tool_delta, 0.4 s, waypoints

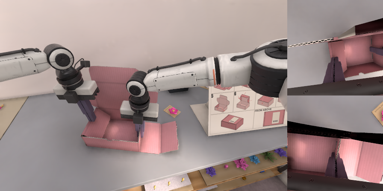R -14 486 321, 0 100 0, 99 0 -13, 3. L -208 412 346, 10 100 0, 99 -10 -12, 1. Base. Camera 501, 0 65 76, 100 0 0

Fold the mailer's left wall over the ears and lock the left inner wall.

R500498517500499500498 L499508517496498500504 B500500500
